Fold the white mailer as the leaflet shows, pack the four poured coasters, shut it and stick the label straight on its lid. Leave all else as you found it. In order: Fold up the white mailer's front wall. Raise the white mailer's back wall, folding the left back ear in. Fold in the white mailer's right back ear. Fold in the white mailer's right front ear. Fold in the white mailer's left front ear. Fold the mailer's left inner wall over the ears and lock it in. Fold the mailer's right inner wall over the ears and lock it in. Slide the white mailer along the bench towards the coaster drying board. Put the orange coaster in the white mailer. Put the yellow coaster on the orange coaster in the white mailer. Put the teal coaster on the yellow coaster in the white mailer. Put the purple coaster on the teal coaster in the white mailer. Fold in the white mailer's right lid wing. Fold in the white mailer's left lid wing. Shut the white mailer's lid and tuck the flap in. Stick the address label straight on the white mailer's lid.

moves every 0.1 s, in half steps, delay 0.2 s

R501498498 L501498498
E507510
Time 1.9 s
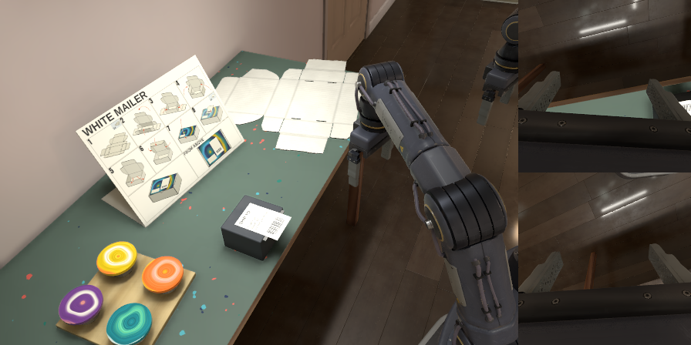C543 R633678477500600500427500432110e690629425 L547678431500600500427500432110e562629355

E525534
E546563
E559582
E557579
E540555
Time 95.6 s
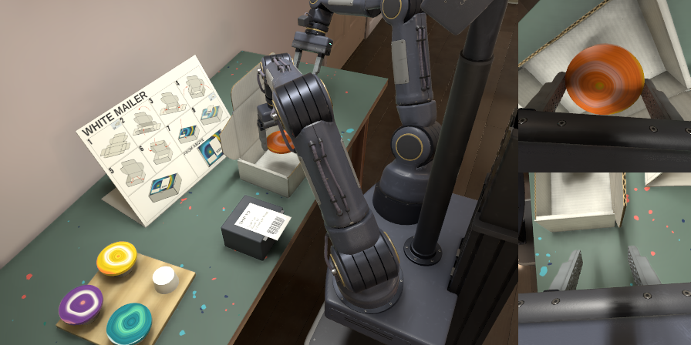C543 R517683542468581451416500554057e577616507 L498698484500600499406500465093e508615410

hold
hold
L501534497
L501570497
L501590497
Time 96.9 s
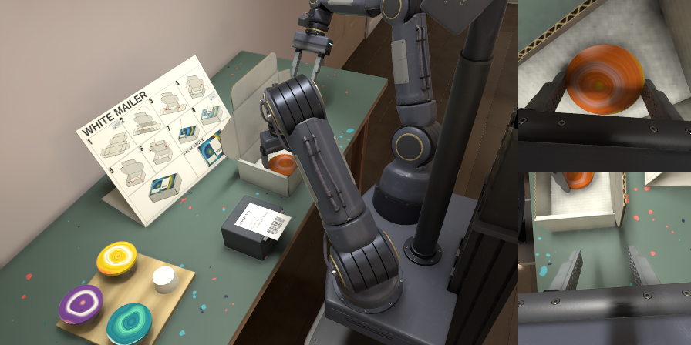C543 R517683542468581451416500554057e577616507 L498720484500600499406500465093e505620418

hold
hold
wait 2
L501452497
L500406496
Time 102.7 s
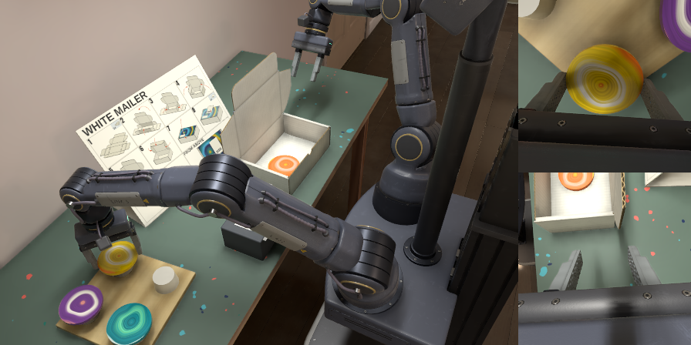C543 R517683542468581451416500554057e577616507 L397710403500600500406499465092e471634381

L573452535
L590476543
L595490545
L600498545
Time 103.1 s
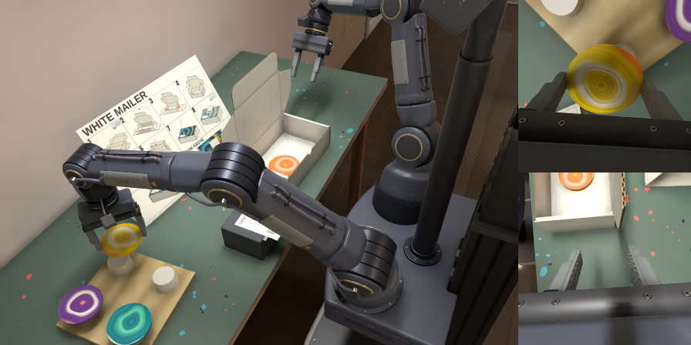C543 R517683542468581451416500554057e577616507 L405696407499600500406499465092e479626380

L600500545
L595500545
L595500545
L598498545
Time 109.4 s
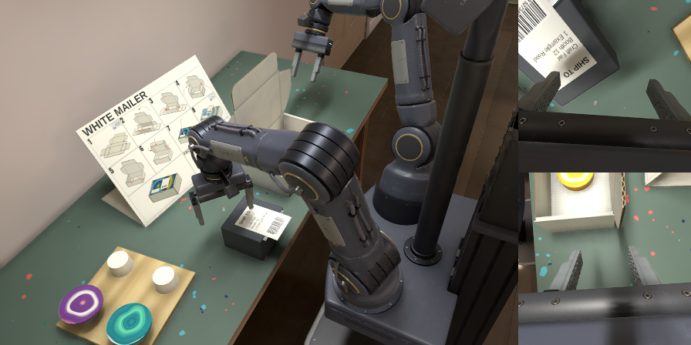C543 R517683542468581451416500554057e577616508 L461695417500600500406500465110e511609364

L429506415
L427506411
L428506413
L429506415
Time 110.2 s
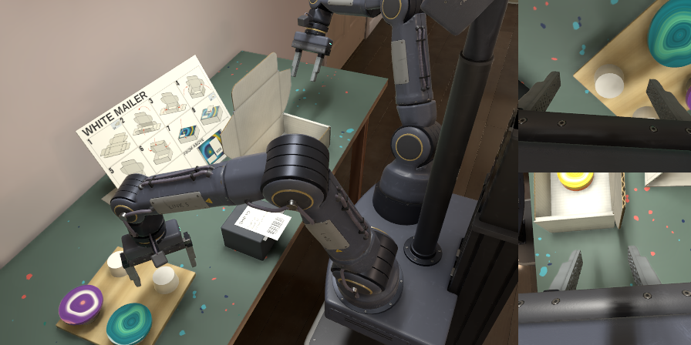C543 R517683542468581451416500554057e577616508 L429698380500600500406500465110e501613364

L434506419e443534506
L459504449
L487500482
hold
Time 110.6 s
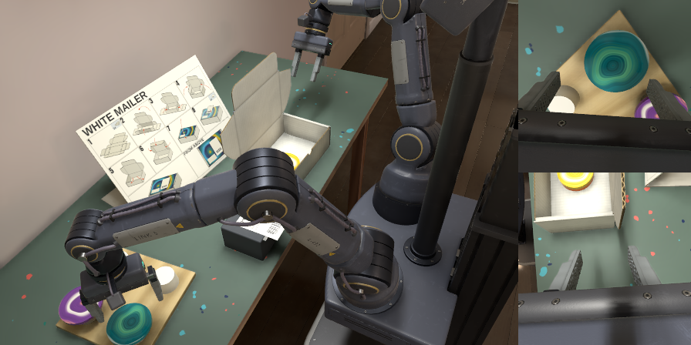C543 R517683542468581451416500554057e577616508 L414700362500600500406500465110e489619365

hold
hold
hold
L503498501
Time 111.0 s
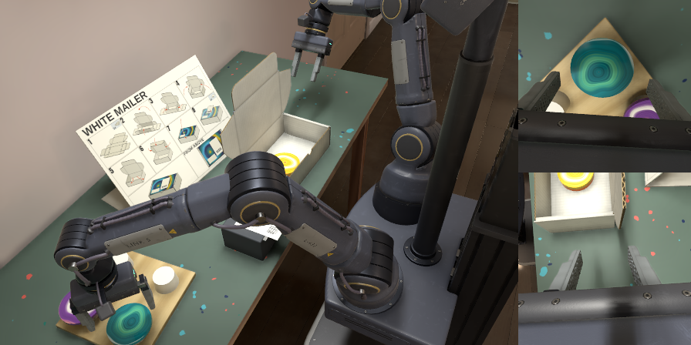C543 R517683542468581451416500554057e577616507 L412700360500600500406500465110e488620365

L504498503
hold
hold
hold
L506520499
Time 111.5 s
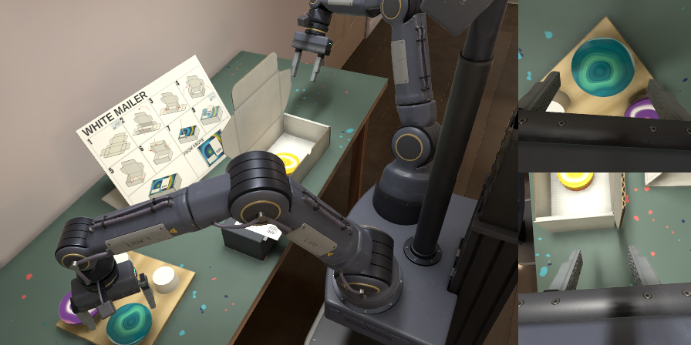C543 R517683542468581451416500554057e577616508 L412700360500600500406500465110e488620365

L508540498
L506544499
L504532498500500500477
L504520498
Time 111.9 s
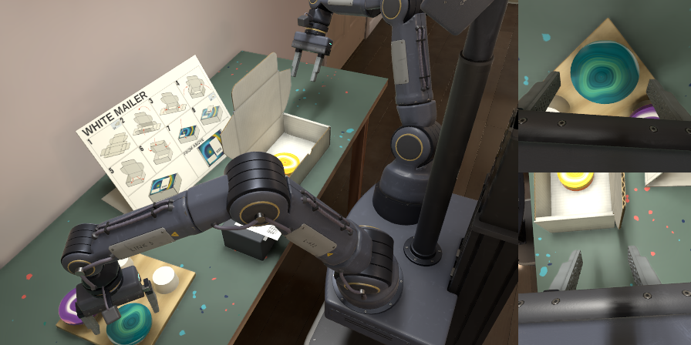C543 R517683542468581451416500554057e577616508 L413705360500600500406500465110e487620365

L502510499
hold
hold
hold
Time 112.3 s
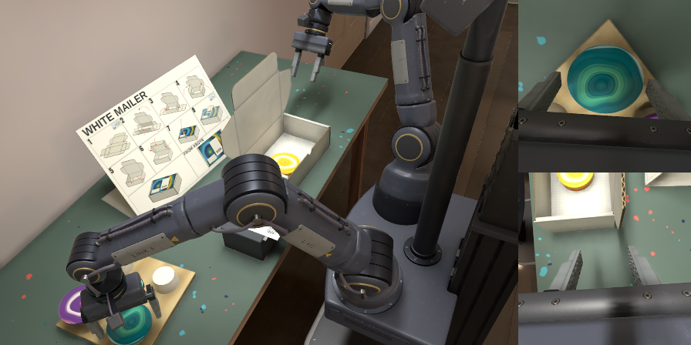C543 R517683542468581451416500554057e577616508 L413709360500600500406500465101e486621365

hold
L502498499500500500494
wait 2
L504454505
L511416513
L532420538
L553452563
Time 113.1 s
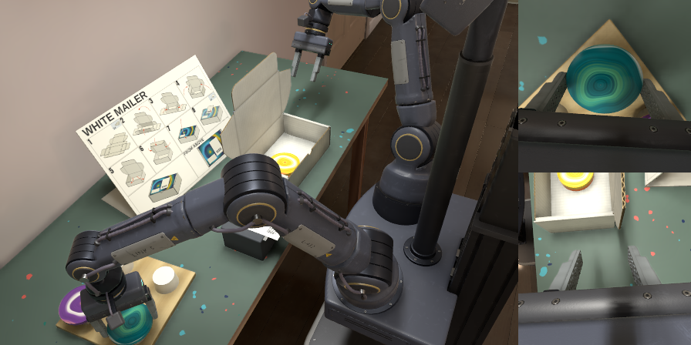C543 R517683542468581451416500554057e577616507 L413707360500600500406500465092e487621365

L566478579
L567492583
L571500585
L571500585
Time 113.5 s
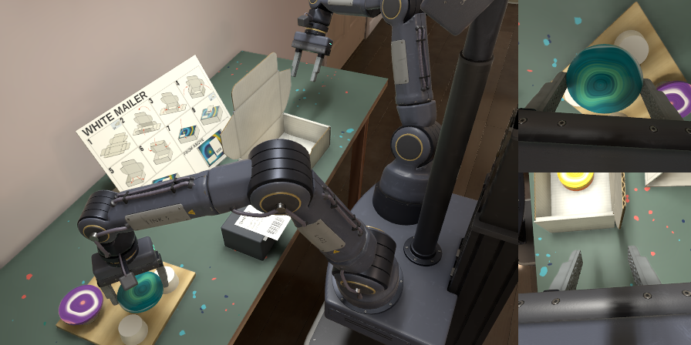C543 R517683542468581451416500554057e577616508 L423695372500600499406500465092e498614364

L570498584
L568498585
L567500583
L568500585
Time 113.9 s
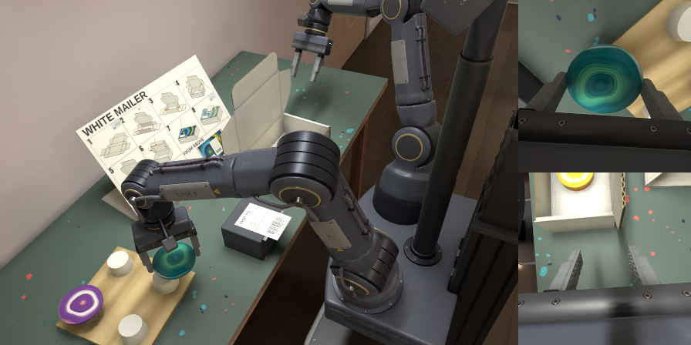C543 R517683542468581451416500554057e577616508 L438695390500600499406500465092e507611363

L568498585
L570498584
L569500582
L567500583
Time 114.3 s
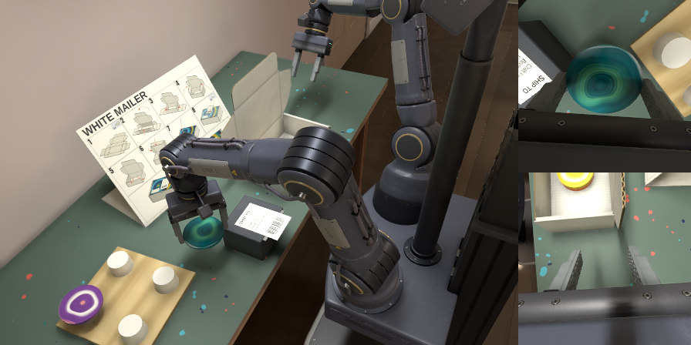C543 R517683542468581451416500554057e577616508 L452695409500600499406500465092e510609364

L566498585
L566498585
L563500587
L559502589
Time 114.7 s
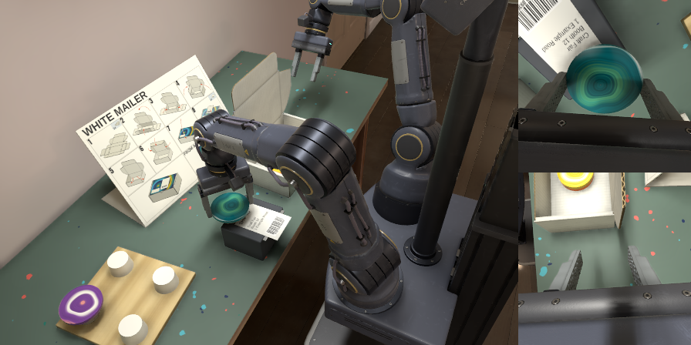C543 R517683542468581451416500554057e577616508 L466695427500600499406500465092e510609368

L554502592
L550502593
L549502594
L552502597e503510579
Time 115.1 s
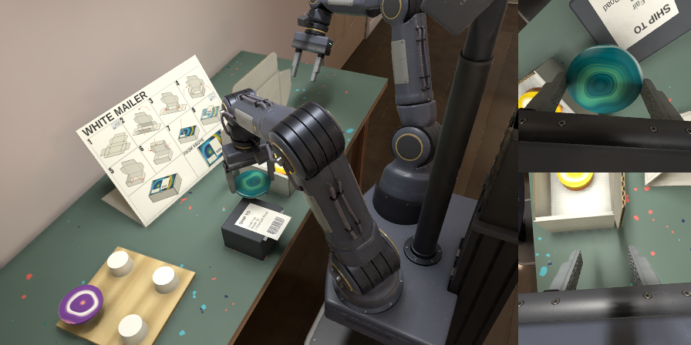C543 R517683542468581451416500554057e577616508 L479696446500600499406500465092e507609379

L550502593
L550502593
L549502594
L548502588
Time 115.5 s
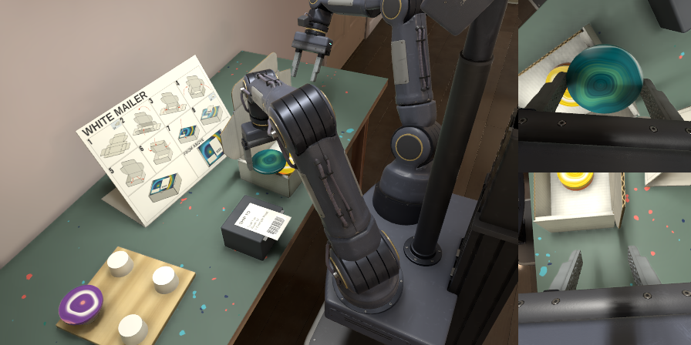C543 R517683542468581451416500554057e577616507 L489697467500600499406500465092e507611396

L531502554
L511500519
hold
hold
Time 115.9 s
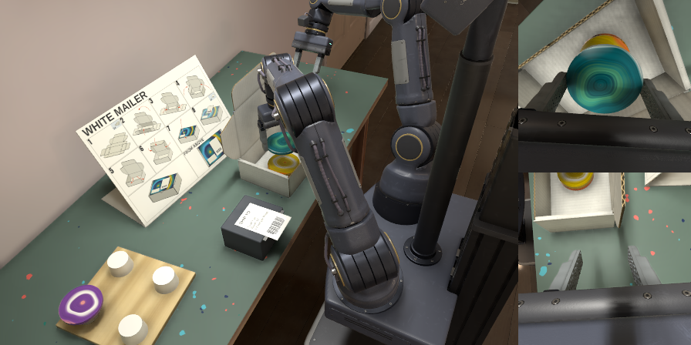C543 R517683543468581451416500554057e577616507 L499698484500600499406500465092e509615411

hold
hold
L500498496
L499498494
hold
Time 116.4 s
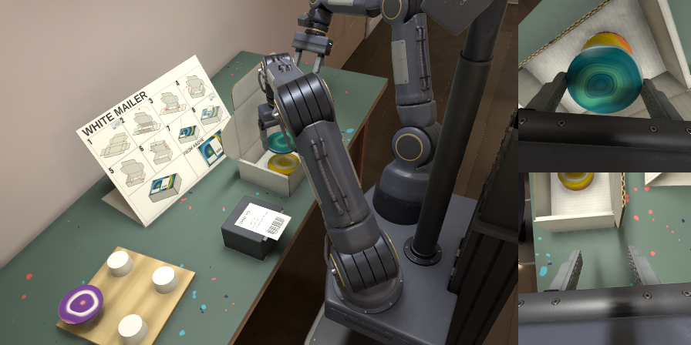C543 R517683542468581451416500554057e577616507 L499698485500600499406500465092e509615411

hold
hold
L501526497
L501554497
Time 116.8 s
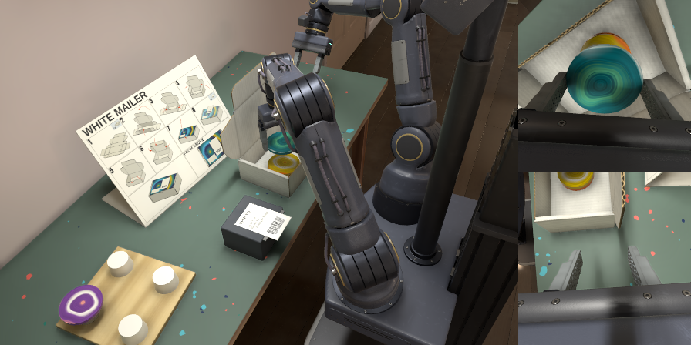C543 R517683542468581451416500554057e577616507 L498698484500600499406500465092e509615410

L498568496
L499562498
L501546497
L501528497
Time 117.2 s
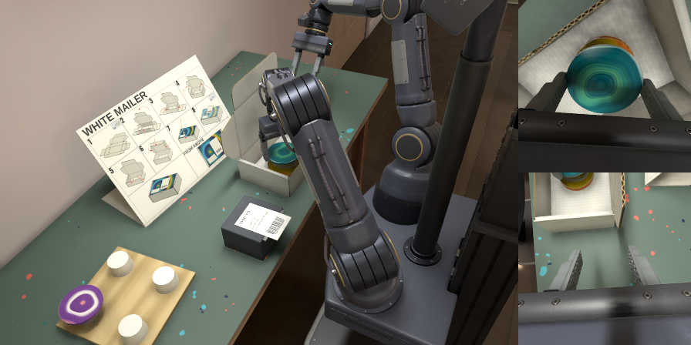C543 R517683542468581451416500554057e577616507 L498709484500600499406500465092e508617413

L501516497
L501508497501500502518
hold
hold
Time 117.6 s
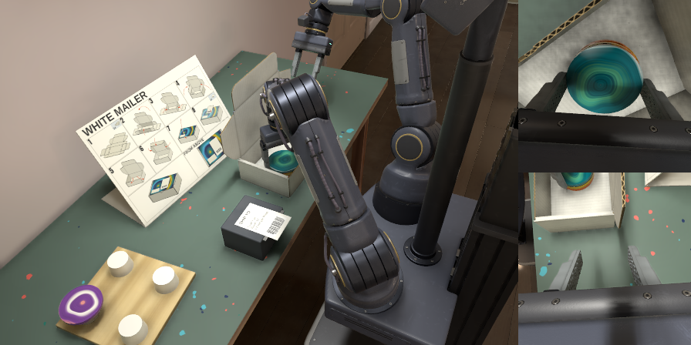C543 R517683542468581451416500554057e577616507 L498715484500600499406500465092e507619416

hold
hold
hold
hold
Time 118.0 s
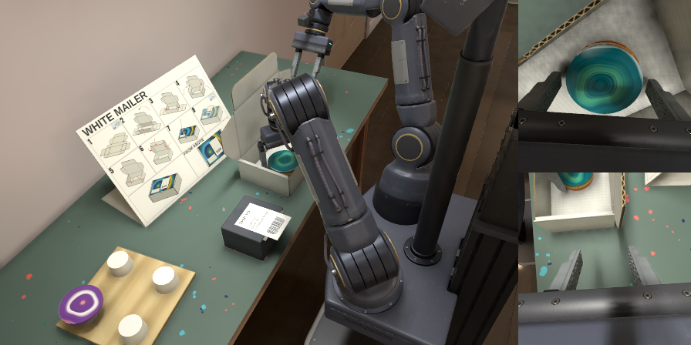C543 R517683542468581451416500554057e577616507 L498715484500600500406500465110e507619416

hold
L501452497
L497408495500498500500
L485400474503488501500
L468420449505476502500
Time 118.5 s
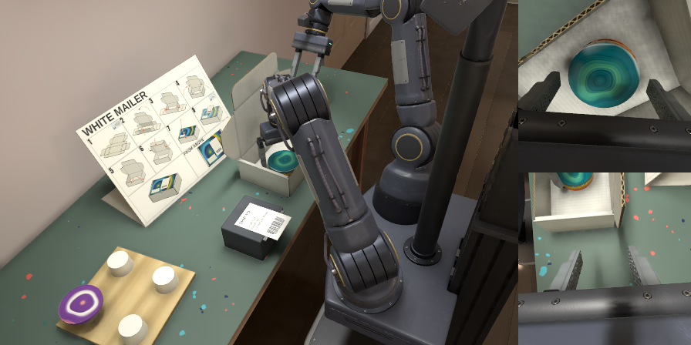C543 R517683542468581451416500554057e577616507 L498709484499600500406499465110e507618415

L454452429507468505500
L447480419507464505500
L442496415507460505500
L442498415507460505500
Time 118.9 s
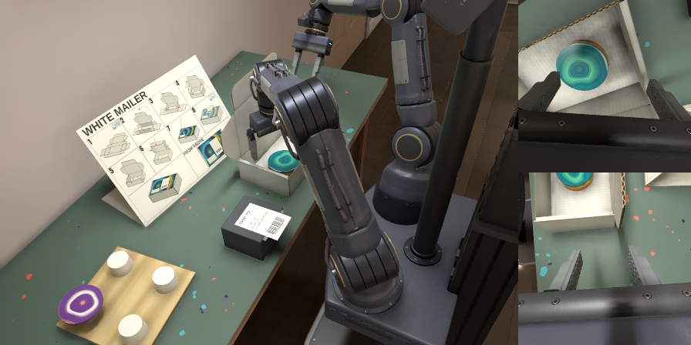C543 R517683542468581450416500554057e577616507 L491695473497600503414499449110e509612401

L444498414506462508500
L441498411506462508500
L434500410507468505500
L427500415504476505500
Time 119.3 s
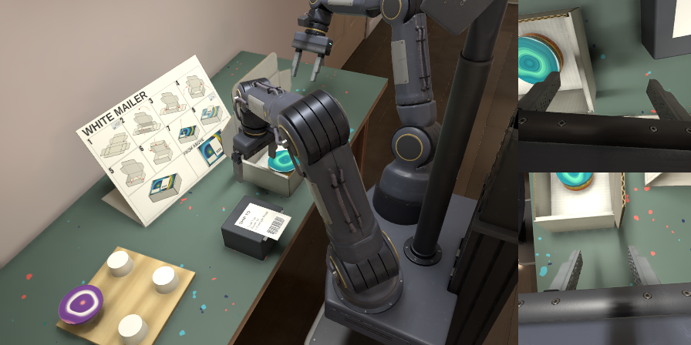C543 R517683542468581450416500554057e577616508 L478695455490599507433499426110e511608385

L417502418502484504500
L415502422501492502500
L415502426
L412504425
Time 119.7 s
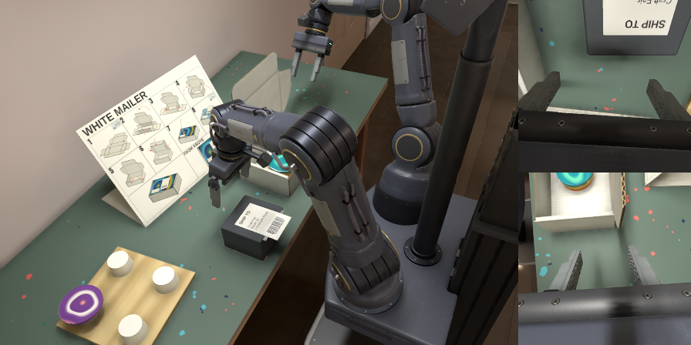C543 R517683542468581451416500554057e577616508 L462695438487599508445500416110e511608373

L414504429
L414504429
L411504428
L414504429
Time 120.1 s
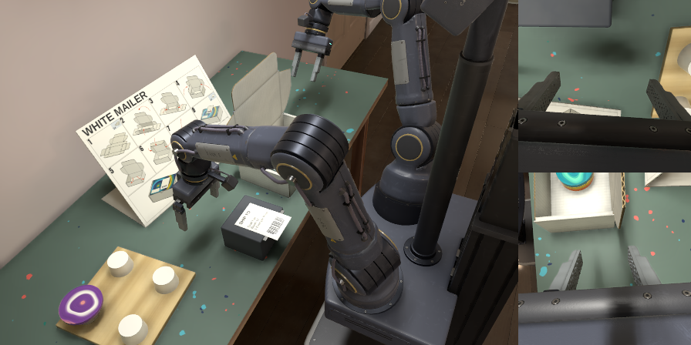C543 R517683542468581451416500554057e577616508 L443696422487599509445500416110e508609371

L414504429
L413504427
L413504427
L413502427
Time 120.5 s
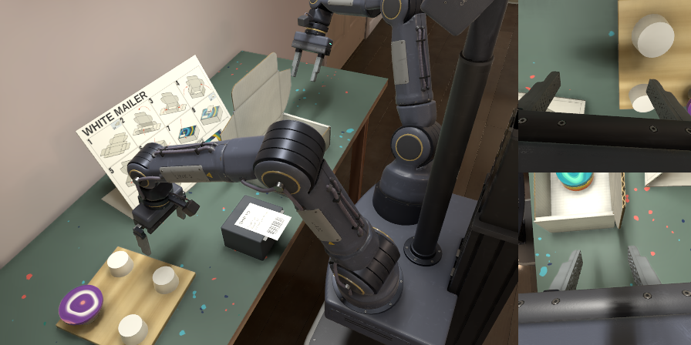C543 R517683542468581451416500554057e577616507 L424697407487599508445500416110e501612372

L411502428
L414504429
L414504429
L414504429
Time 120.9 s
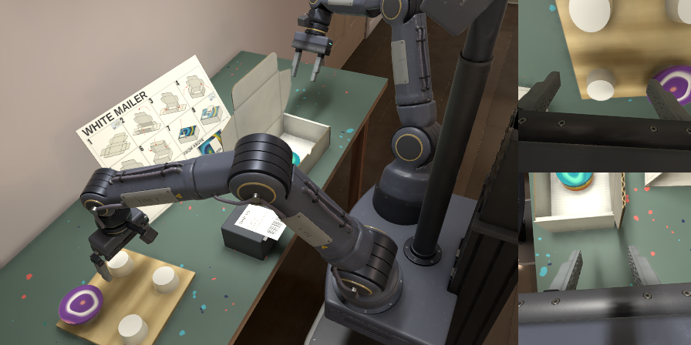C543 R517683542468581451416500554057e577616507 L405698392487599509445500416110e489618373

L411504428
L416504432
L448502458
L483498484
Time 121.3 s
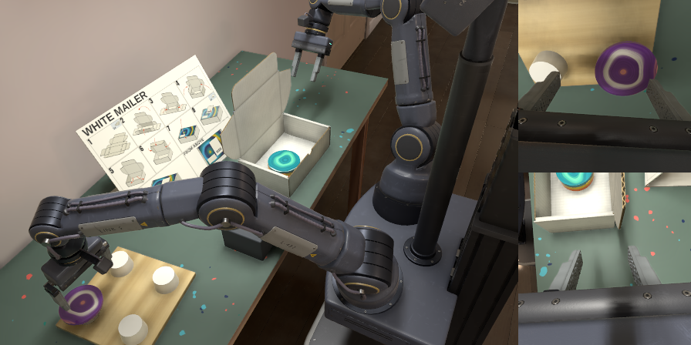C543 R517683542468581451416500554057e577616507 L387700377487599509445500416110e474631372

hold
hold
hold
hold
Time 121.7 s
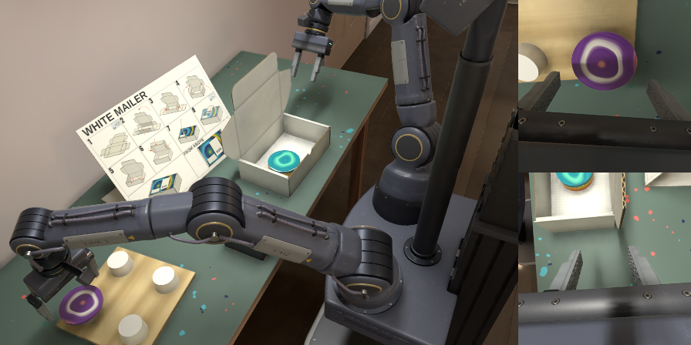C543 R517683542468581451416500554057e577616507 L382700373487599509445500416110e468638371

L503498501
L504498503
hold
hold
hold
